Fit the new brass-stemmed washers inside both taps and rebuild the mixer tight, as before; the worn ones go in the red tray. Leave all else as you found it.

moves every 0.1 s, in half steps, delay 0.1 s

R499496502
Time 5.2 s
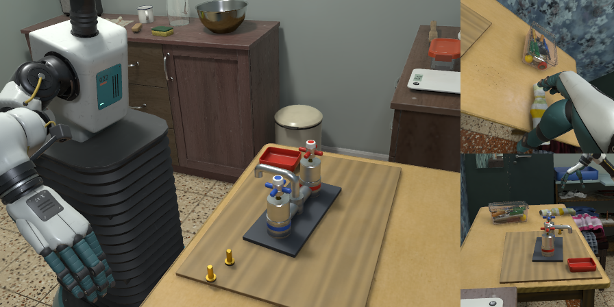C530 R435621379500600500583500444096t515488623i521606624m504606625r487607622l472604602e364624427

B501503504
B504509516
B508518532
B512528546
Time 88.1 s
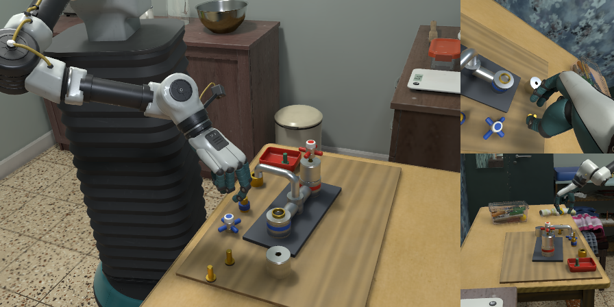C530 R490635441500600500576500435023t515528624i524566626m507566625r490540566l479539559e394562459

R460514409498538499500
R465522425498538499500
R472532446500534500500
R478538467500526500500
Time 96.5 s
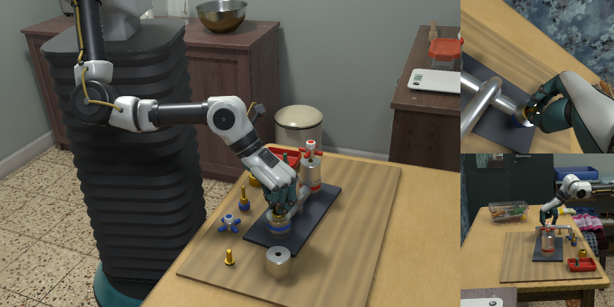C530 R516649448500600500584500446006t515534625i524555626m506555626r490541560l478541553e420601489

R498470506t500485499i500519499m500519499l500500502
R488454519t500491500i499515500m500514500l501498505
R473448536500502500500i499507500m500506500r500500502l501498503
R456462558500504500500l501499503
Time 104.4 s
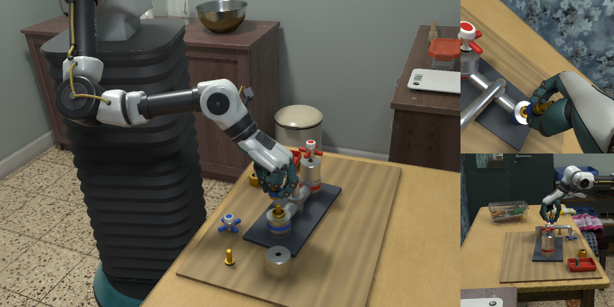C530 R515640450499600500592501461019t515529624i523563625m506564625r490542556l478542551e415596482

hold
R500498500500500500500
hold
hold
hold
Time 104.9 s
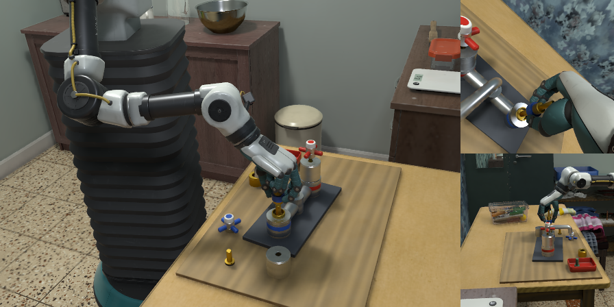C530 R516641448500600500593500464019t515529624i523563625m506564625r490542556l478542551e416595481

hold
Rt499511497r500501500
R497496503
hold
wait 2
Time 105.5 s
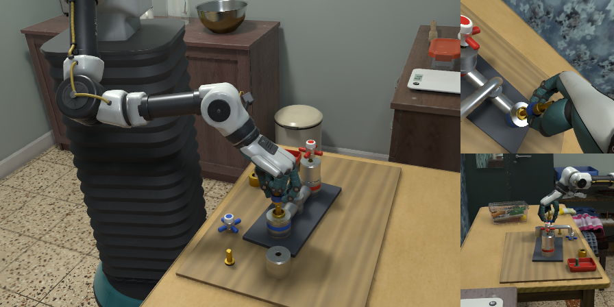C530 R515641448500600500593500464019t515529624i523563625m506564625r490543556l478542551e416595481

R501498502
R501504502
R501506502
R501508502
R501508502
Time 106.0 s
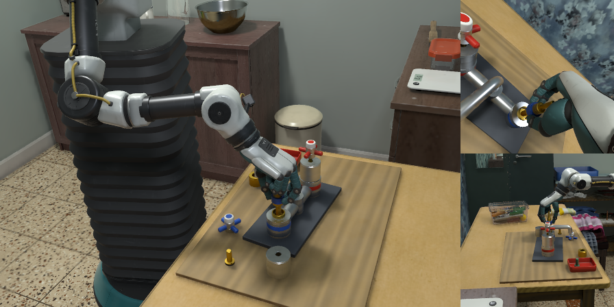C530 R516643448500600500593500464019t515529624i523563625m506564625r490543556l478542551e416596482

R499508502
R499506502
R499506502
R499508502
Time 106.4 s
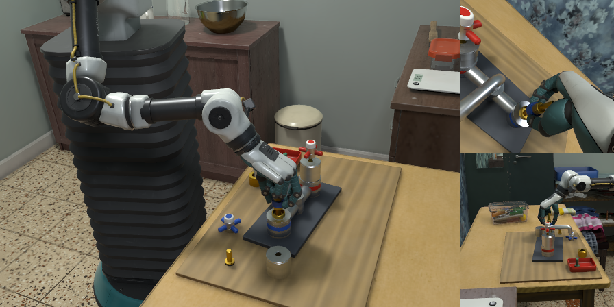C530 R516645448500600500593500464019t515529624i523563625m506564625r490543556l478542551e417597483

R501508502
R501508502
R499508502
R499508502
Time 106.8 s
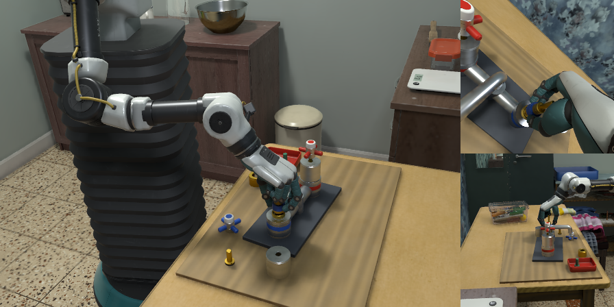C530 R516648448500600500593500464019t515529624i523563625m506564625r490543556l478542551e417598484

R499506502
R499506502
R499506502
hold
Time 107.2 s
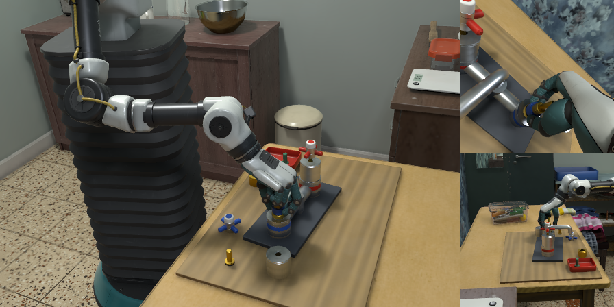C530 R516650448500600500593500464019t515529624i523563625m506564625r490543556l478542551e418598485

R499500502
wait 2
Rt500508498i500497499m500495498
R499498502t500503500i500499500m500498500
R499496502t500499500i500501500m500501500
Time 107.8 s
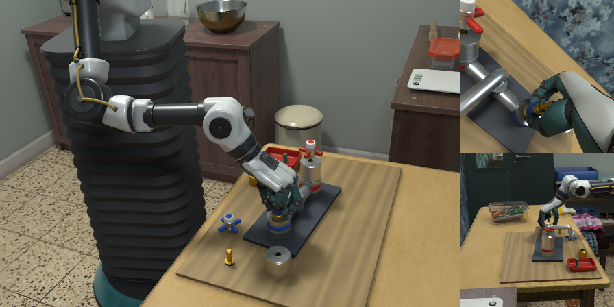C530 R516650448500600500593500464019t514529624i524562625m506564625r490543556l478542551e418599485

R499494502t500497500i500504500m500503500
R499482502500496500500t500495500i500505500m500505500
R501466504500490500500t500488500i500513500m500512500r500500503l500498504
R499440510500482500500t500491500m500510500r500499504l500499503
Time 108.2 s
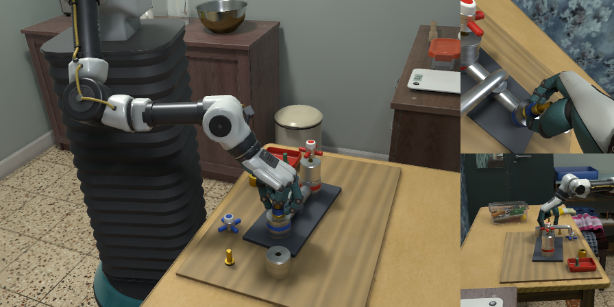C530 R516648448500600500594500466028t514524625i524567625m506569626r490543556l478542551e417598485

R496424522500478500500i500507500r500498507l501498505
R489428553500476500500l501500503
R483446589500474500500t501500500r500501503l500500503
R480466611500474500500r500500502l500500502
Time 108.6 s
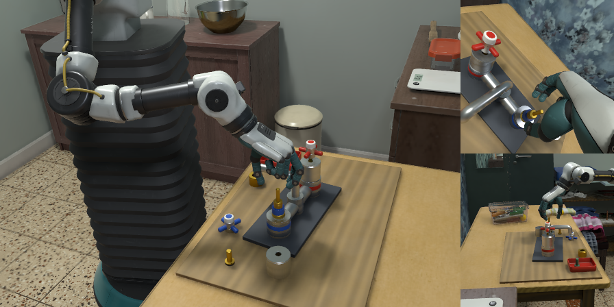C530 R514635456500600500598500481045t514517625i524576625m506577625r490541563l478540556e413592477

R479484615500476500500r500500502
R479494617502476501500r500499502
R481498617502474501500l501500501
R482508613500474500500
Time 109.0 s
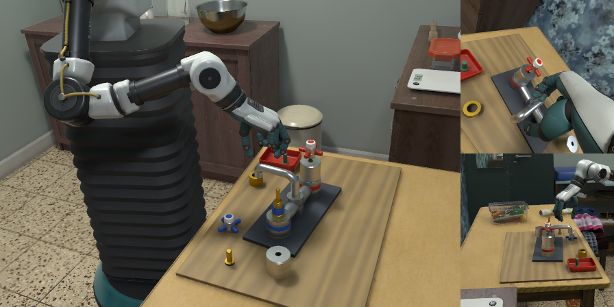C530 R509632479500600500600500499045t515517625i524576625m506577625r490541565l478540558e407597484

R481524607500474500500
R485552579501476502500l500499501
R492572548501476502500
R498570522500482500500
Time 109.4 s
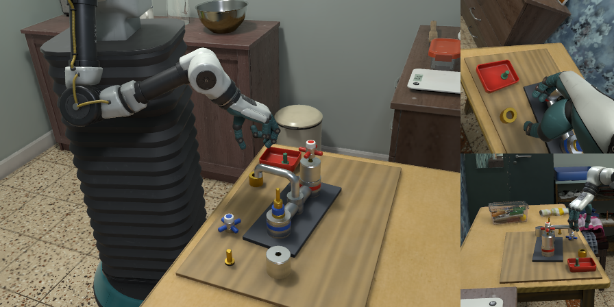C530 R506639498500600500599500517045t515517625i524576625m506577625r490540566l479539559e407608505

R500552506500488500500
R499526502500494500500
hold
R501498502
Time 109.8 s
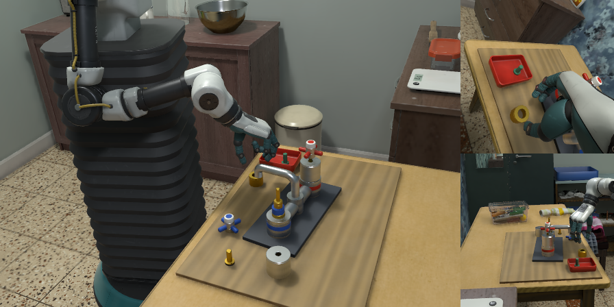C530 R506649500500600500597500525045t515517625i524576625m506577625r490540566l478539559e406609509

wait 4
R502498501
hold
hold
hold
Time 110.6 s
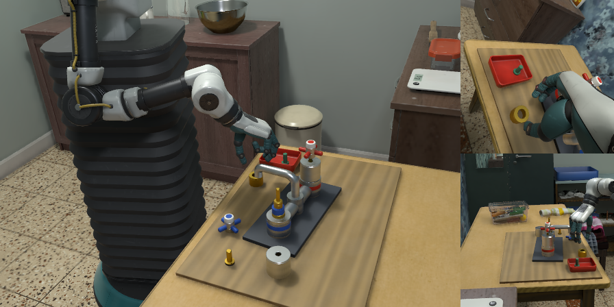C530 R506649500500600500597500525045t515517625i524576625m506577625r490540566l478539559e406609509

R499508502
R499522502
R499536504
R501544504
R501542502
